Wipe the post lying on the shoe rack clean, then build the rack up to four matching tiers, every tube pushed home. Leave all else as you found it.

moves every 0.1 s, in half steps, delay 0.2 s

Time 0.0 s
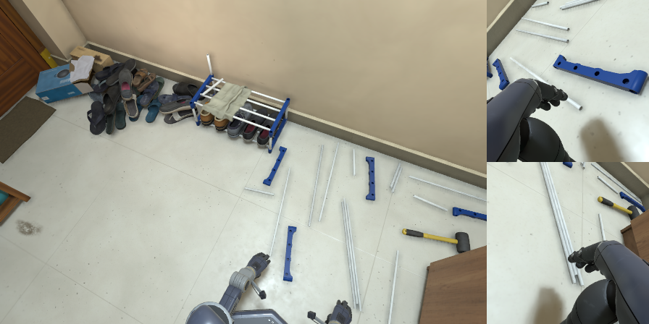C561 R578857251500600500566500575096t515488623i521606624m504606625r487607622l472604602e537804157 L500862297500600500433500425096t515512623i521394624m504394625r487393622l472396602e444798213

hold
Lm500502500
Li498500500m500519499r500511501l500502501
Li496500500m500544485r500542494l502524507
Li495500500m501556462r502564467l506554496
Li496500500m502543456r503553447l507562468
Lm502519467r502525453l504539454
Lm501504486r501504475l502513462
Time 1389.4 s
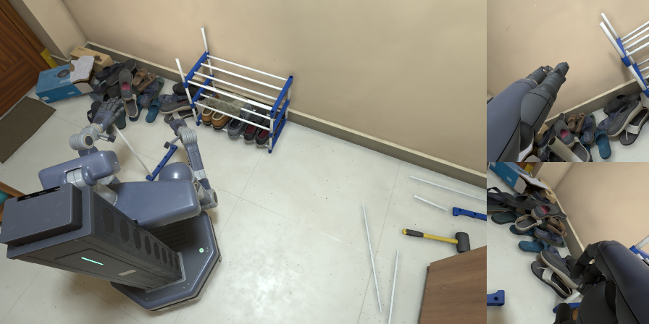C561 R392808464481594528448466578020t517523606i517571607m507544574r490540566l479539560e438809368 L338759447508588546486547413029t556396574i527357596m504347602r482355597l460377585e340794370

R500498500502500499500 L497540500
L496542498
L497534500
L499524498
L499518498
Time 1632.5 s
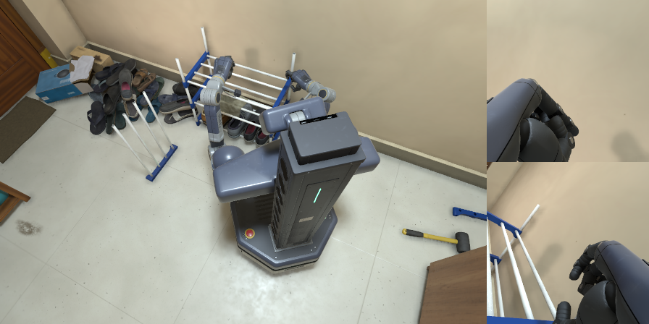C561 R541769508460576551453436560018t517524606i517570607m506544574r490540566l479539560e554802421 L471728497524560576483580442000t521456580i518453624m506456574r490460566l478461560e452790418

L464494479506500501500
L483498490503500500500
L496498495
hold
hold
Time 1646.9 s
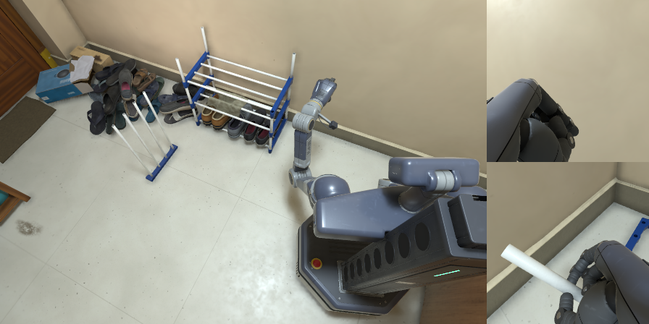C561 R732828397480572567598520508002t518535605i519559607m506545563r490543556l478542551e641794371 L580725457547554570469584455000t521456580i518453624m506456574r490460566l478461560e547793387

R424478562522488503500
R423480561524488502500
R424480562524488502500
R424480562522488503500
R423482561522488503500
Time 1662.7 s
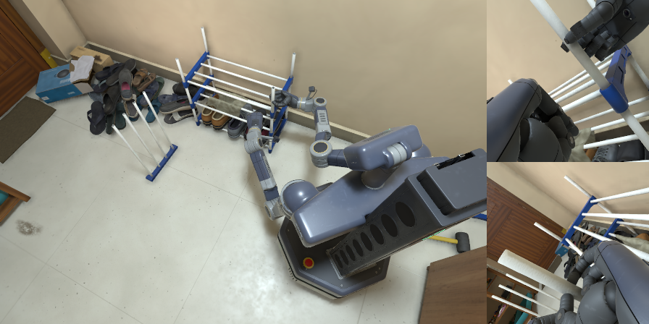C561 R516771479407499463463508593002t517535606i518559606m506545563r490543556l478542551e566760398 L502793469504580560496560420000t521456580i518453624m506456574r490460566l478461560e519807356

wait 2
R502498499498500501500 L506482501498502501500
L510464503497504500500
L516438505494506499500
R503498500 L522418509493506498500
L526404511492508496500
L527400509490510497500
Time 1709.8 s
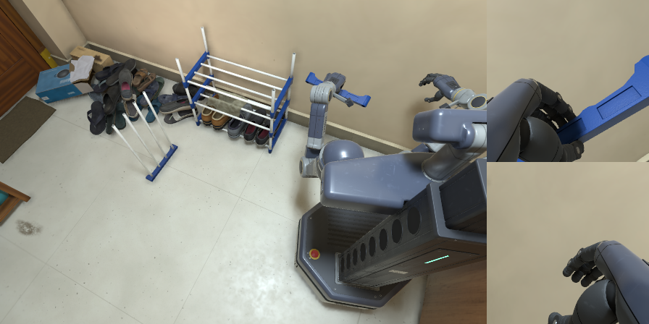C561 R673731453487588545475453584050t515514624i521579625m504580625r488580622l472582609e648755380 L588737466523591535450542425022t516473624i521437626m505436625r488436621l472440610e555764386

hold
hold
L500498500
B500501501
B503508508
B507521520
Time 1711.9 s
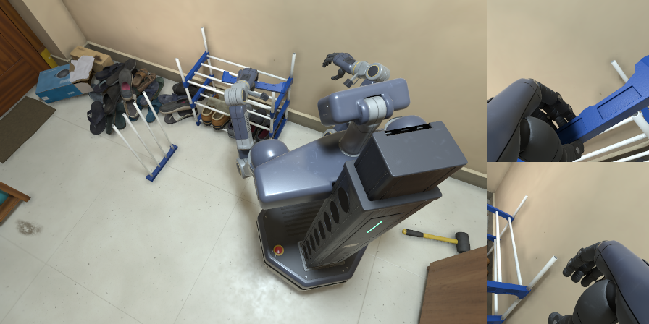C561 R575731488471588538447452570050t515514624i521579625m504580625r488580622l472582609e576755411 L492731472512588546478547415022t515473624i521437626m505436625r488436621l472440610e486763387

B525538544
R503498498 B520529533
B512517520
B506507509
B509507512
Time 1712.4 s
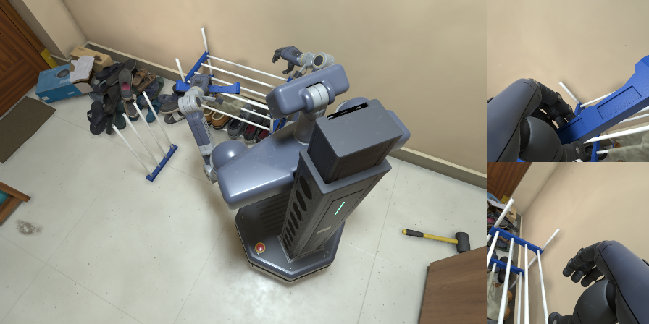C561 R524731497465588533436452560050t515514624i521579625m504580625r488580622l472582609e539755422 L444731467504588547493548412022t515473624i521437626m505436625r488436621l472440610e454763382

B519516524
B531526538
B539534547
B542537552
B541536551
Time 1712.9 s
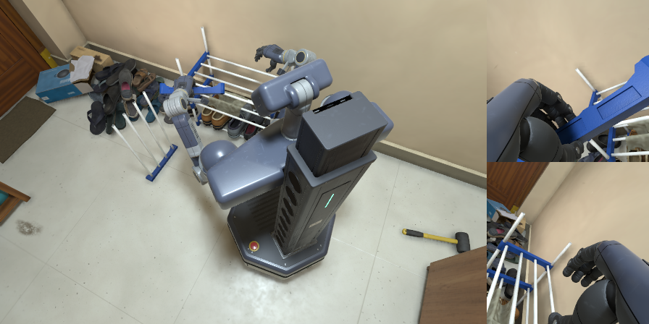C561 R502731501462588530432452555050t515514624i521579625m504580625r488580622l472582609e523755427 L425730465499588547500547412022t515473624i521437626m505436625r488436621l472440610e441763381

B536532547
B529525537
B519516524
B509507511
B509505510
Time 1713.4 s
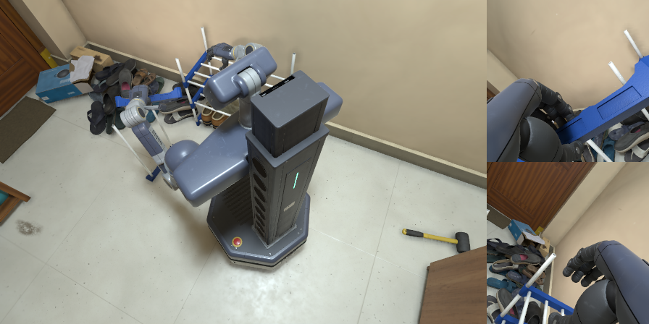C561 R449731505458588522422453542050t515514624i521579625m504580625r488580622l472582609e484755435 L381731455492588547516547413022t515473624i521437626m505436625r488436621l472440610e412763375

B519509521
L496504501500500500500 B533516535
Lt499481494i499512496 B543521545
B549525551
B549525552
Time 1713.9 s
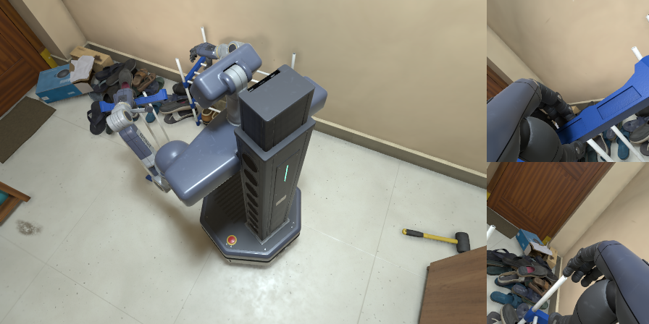C561 R429731505456588519420452535050t515514624i521579625m504580625r488580622l472582609e468755439 L365730450487588546522548415022t515473624i521437626m505436625r488436621l472440610e401763373

B544523548
B536518539
B524512526
B511505512
hold
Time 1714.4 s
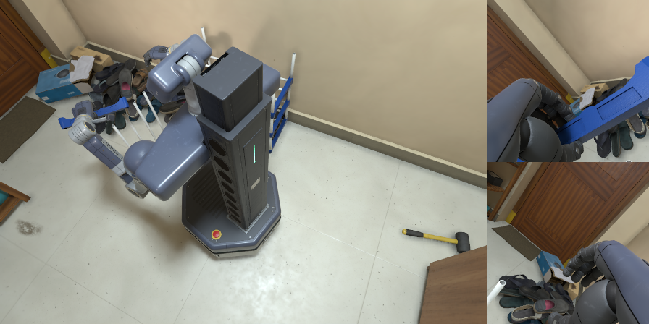C561 R379731502454588511414453520050t515514624i521579625m504580625r488580622l472582609e430755444 L326731436480588543537548420022t515473624i521437626m505436625r488436621l472440610e376763367

hold
hold
hold
hold
hold
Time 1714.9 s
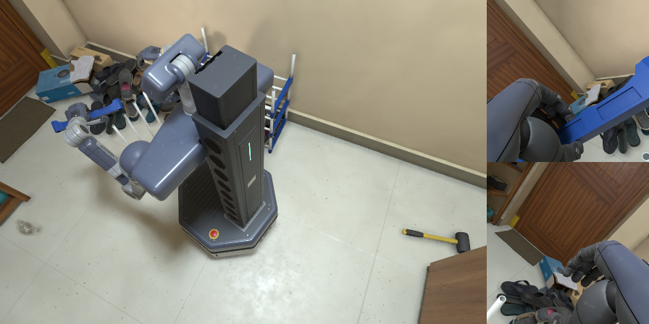C561 R374731501453588510414452518050t515514624i521579625m504580625r488580622l472582609e426755444 L322731433478588543539548421022t515473624i521437626m505436625r488436621l472440610e374763366

R507506502499498506500 L510502507500496500500
R512514506498494511500 L522508519500488500500
R518526511499490518500 L535514536499480498500
R524536515499488526500 L546520548498474497500
R530542517497486530500 L554522552496470498500
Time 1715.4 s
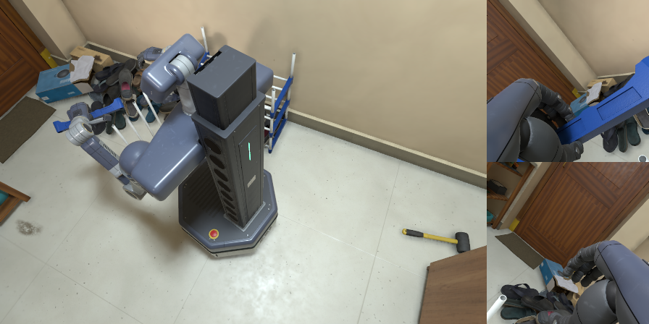C561 R375732501450586508416449517050t515514624i521579625m504580625r488580622l472582609e428756443 L324732435477588541542547423022t515473624i521437626m505436625r488436621l472440610e376764366

R532544519499486531500 L557524555497468500500
R530544520498486534500 L558524557499468498500
R528546517497484532500 L556524558499468498500
R526546511499484531500 L555524556499468498500
R520544500500484533500 L554524555499468498500
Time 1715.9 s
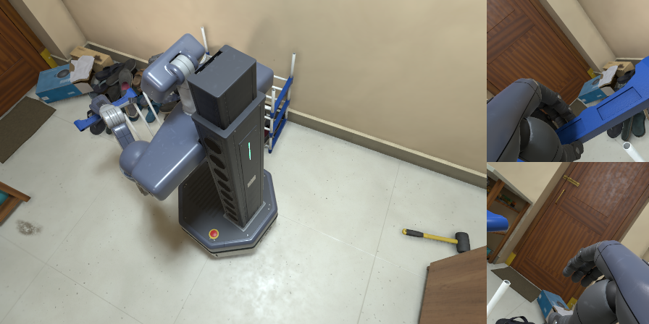C561 R381743506427569499431428508050t515514624i521579625m504580625r488580622l472582609e439764441 L338739450469590532563544436022t515473624i521437626m505436625r488436621l472440610e385766372

R507544480497484532500e515508484 L548526547499472498500
R497544460497486532500e518510471 L538526537499478498500
R487546442499484531500 L523522520499486498500t501480494
R483546438499484531500 L512516509
R480546434499486531500 L504508502500498500500
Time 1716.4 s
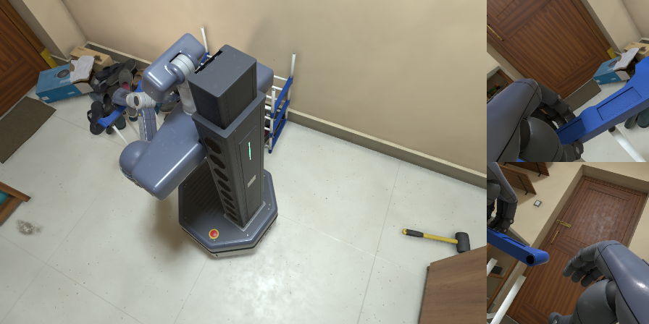C561 R384755502411543486456410501050t515514624i521579625m504580625r488580622l472582609e445767438 L351746463463591521579542455022t515473624i521437626m505436625r488436621l472440610e389764382

R480546434499486531500
R482544436497484530500
R484540442499484528500
R486528455499488521500
R491518472500492513500
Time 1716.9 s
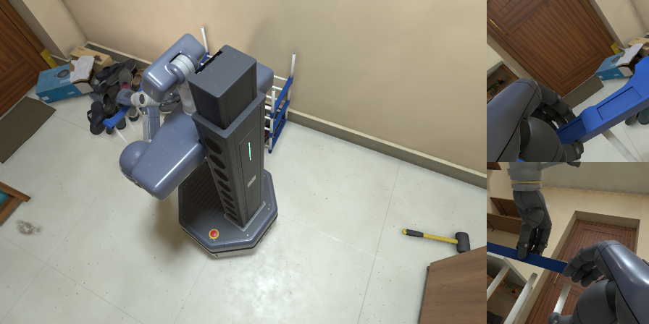C561 R379767485405515473485401499050t515514624i521579625m504580625r488580622l472582609e450769432 L353749464463591520580542458022t515473624i521437626m505436625r488436621l472440610e390764383

R496508485
hold
R500498497500500500500
hold
hold
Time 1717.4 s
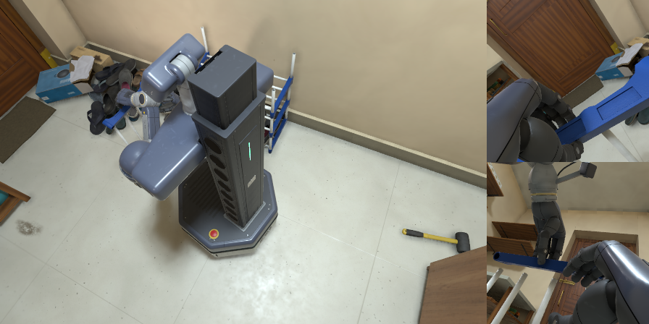C561 R377771477406503467497400499050t515514624i521579625m504580625r488580622l472582609e448769433 L352749464463591520580542457022t515473624i521437626m505436625r488436621l472440610e390764383

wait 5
L498502497
L496508495502500499500
L496510495502500496500
L496508498
hold
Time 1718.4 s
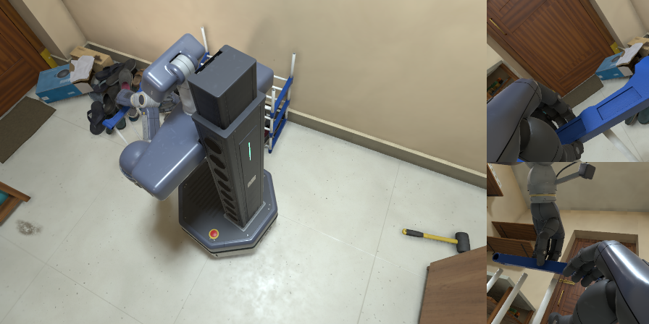C561 R377771477406503467497400499050t515514624i521579625m504580625r488580622l472582609e448769433 L352750464463591520580542458022t515473624i521437626m505436625r488436621l472440610e390764382

L500500497
hold
hold
L500500500
L497502500499500498500
L496504501
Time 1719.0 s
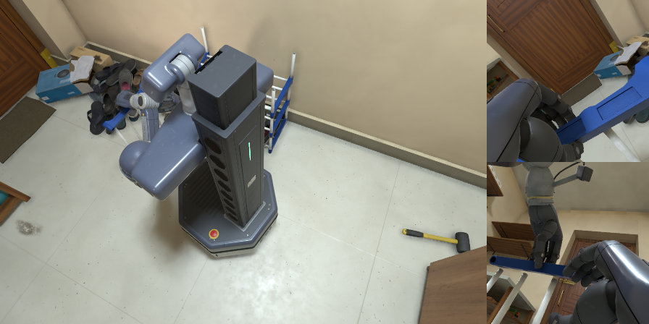C561 R377771477406503467497400499050t515514624i521579625m504580625r488580622l472582609e448769433 L351751464465591520581541458022t515473624i521437626m505436625r488436621l472440610e390765381

L497504500
L500502500
L500500500
L498498501
L496498501
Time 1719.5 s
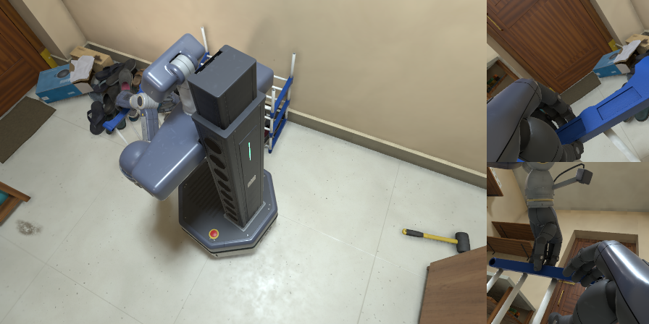C561 R377771477406503467497400499050t515514624i521579625m504580625r488580622l472582609e448769433 L351752464465592520581540458022t515473624i521437626m505436625r488436621l472440610e390765381

L494498502
L494498502500500497500
L492498503495498486500
L491498504486498475500
L492500503483500470500
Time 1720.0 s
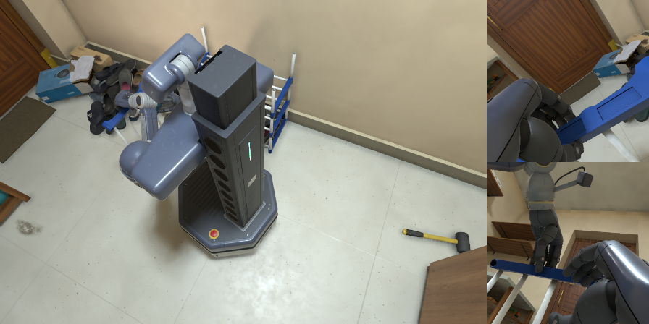C561 R377771477406503467497400499050t515514624i521579625m504580625r488580622l472582609e448769433 L349752465466592520582539458022t515473624i521437626m505436625r488436621l472440610e390764382

L494500502483500468500
L494498502483500468500
L494498502485500471500
L498498501491500482500
L502498499497500492500
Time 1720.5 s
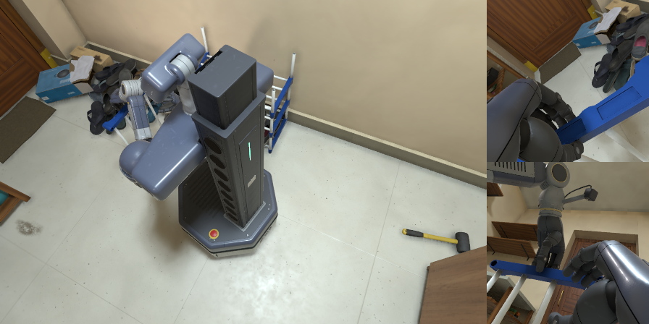C561 R377771477406503467497400499050t515514624i521579625m504580625r488580622l472582609e448769433 L348753465493600505589509455022t515473624i521437626m505436625r488436621l472440610e384756393

L502500499499500498500
L502502499
hold
hold
hold
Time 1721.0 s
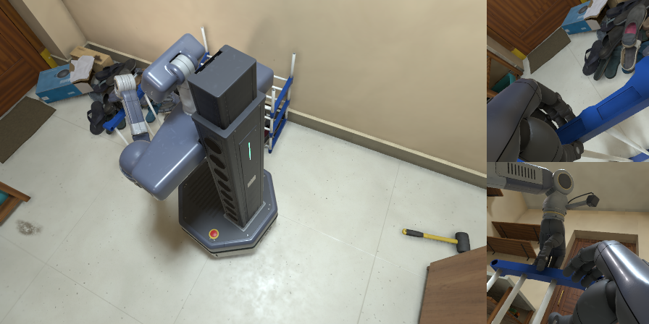C561 R377771477406503467497400499050t515514624i521579625m504580625r488580622l472582609e448769433 L348753465502600501589499455022t515473624i521437626m505436625r488436621l472440610e383753396

hold
L499502498t501485496i500508497m500503499r500502499
Lt500495499i500503499m500501500r500501500
Lt500501500i500499500m500499500r500499500l500499500
Lt500502500i500498500m500498500r500498500l500497500
Lt500503500i500497500m500496500r500496500l500496500
Lt500504500i500496500m500495500r500495500l500495500
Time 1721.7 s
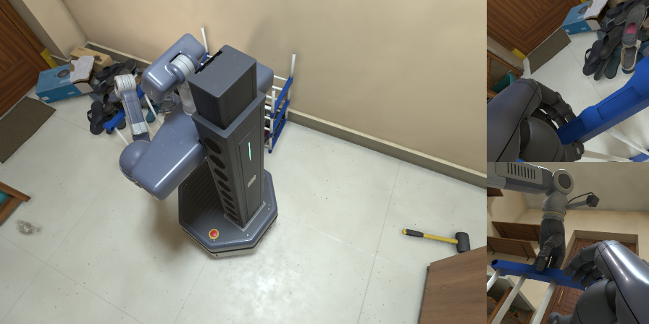C561 R377771477406503467497400499050t515514624i521579625m504580625r488580622l472582609e448769433 L348753466501600501589499454024t515475624i521436625m505435625r488435621l472440610e383753396

Lt500510500i500488500m500489500r500489500l500484500
Lt500507500
hold
Lr500498501l501495499
hold
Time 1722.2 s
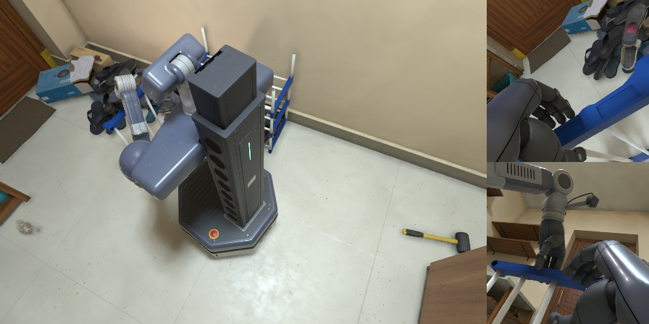C561 R377771477406503467497400499050t515514624i521579625m504580625r488580622l472582609e448769433 L348753465501600501589499455043t515483624i521425626m504425625r488425621l472425610e383753396

hold
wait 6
L502498499
L502492499
L502480499
L502462499
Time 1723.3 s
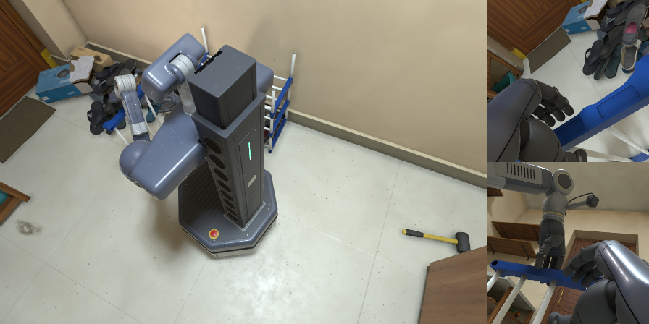C561 R377771477406503467497400499050t515514624i521579625m504580625r488580622l472582609e448769433 L348753465501600500589499455047t515484624i521422625m504423625r488423622l473420609e383753396

L502446499
L500438500
L500438500
L502450499
L500466497
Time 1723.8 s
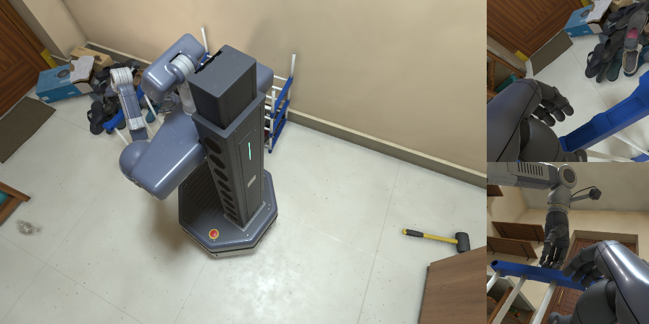C561 R377771477406503467497400499050t515514624i521579625m504580625r488580622l472582609e448769433 L348742466501600501589499455047t515484624i521422625m504423625r488423622l473420609e381747401

L500484497
hold
L500498500
hold
hold
Lt516492501i500490500m499495501r500499500
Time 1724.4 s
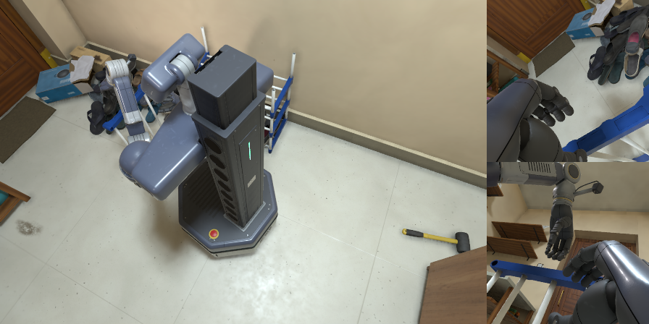C561 R377771477406503467497400499050t515514624i521579625m504580625r488580622l472582609e448769433 L348734466501600500589499454047t515484624i521422625m504423625r488423622l473420609e379742404

Lt540473494i502468495m499480503r499488501l499497500
Lt552451478i504446481m500456498r498472499l495485496
Lt538436461i505450476m500440485r496444484l491473490
Lt503434454i504465476m501451480r496449480l489465480
Lt486455468i502486488r497469483l493475484
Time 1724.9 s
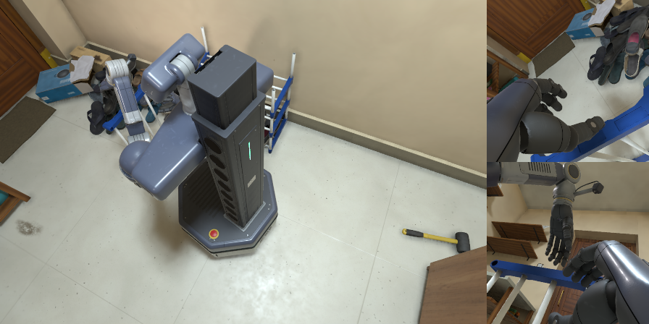C561 R377771477406503467497400499050t515514624i521579625m504580625r488580622l472582609e448769433 L348734466501600501589499455050t562452614i524381616m504392628r486403623l470411607e379742404

Lt488481486m500489491r499489491
Lt495499501i496510510m500501500r499496496l499495495
Lt497515510i491538526m499542517r500519511l500506504
Lt489529513i491571528m500589503r504572513l505541515
Lt476541508i495581515m502594466r507597479l514574497
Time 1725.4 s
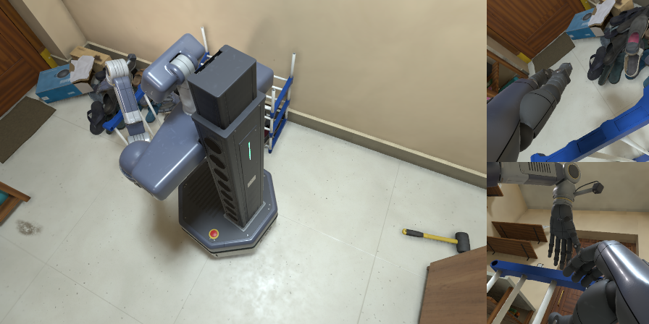C561 R377771477406503467497400499050t515514624i521579625m504580625r488580622l472582609e448769433 L348734466501600501589499455026t559400577i525364604m504355610r483359602l461380589e379742404

Lt468544495i498554503m503561454r506576453l515570471
Lt476530493m502520466r504532452l506542460
Lt486517496i500506498l504512473
Lt494504497i500503499m500501494r500500492l504501491
Ri500501500 Lt497503498i501506498m500500495l502500495
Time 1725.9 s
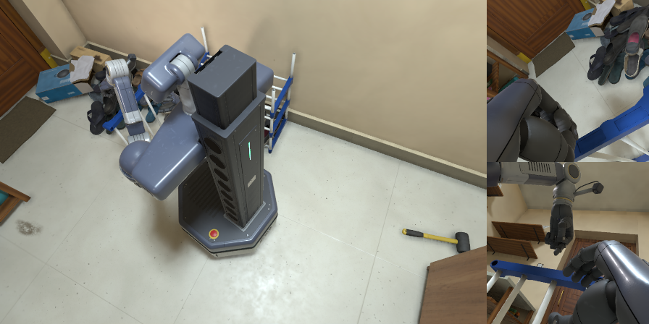C561 R377771477406503467497400499050t515514624i521579625m504580625r488580622l472582609e448769433 L348734466501600501589499454000t526452582i516445626m506456580r490460571l476462568e379742404

Rt515508501i501511500m500504501r499501500 Li500503499l501499496
Rt540527494i503532495m500520502r499511501l499503499 Li501503499
Rt553549479i504547485m500543497r497533497l495515496 Li500501500
Rt539565461i505550474m501561482r496551486l491527489
Rt502568454i503531480m501547480r496550478l490531483
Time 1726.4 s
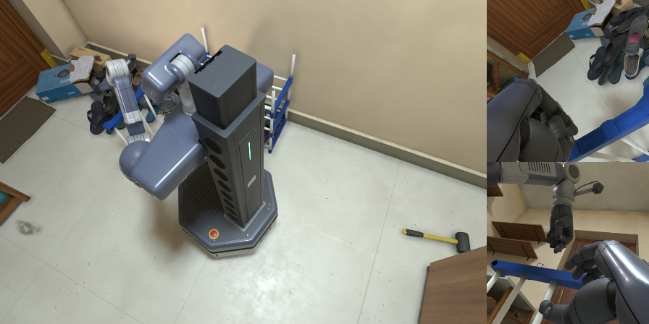C561 R377771477406503467497400499052t542528623i522600624m504591627r487586622l472583609e448769433 L348734466501600501589499454000t521455580i517452624m506456574r490460566l477461560e379742404

Rt488545468i502516487m501526484r498528484l493524483
Rt484523483i500503497m500510491r499510492
Rt494502499i497491509m500499501r500503497l499506494
Rt497487509i491461525m499460518r500479513l500495504
Rt491472514i491429527m500412505r503433514l505459516
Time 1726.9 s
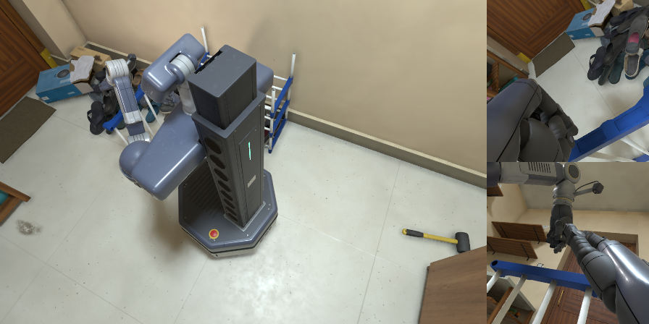C561 R377771477406503467497400499027t559603574i526640601m504648607r483639603l461619589e448769433 L348734466501600501589499454000t521456580i517452625m506456574r490460566l477461560e379742404

Rt479459510i495421515m502405470r506405482l514425498
Rt467454497i499447502m503437451r506426454l515429471
Rt474466494i500477497m502478461r504465453l506458460
Rt486483495i500495499l505489470
Rt494494498i500497499r501499493
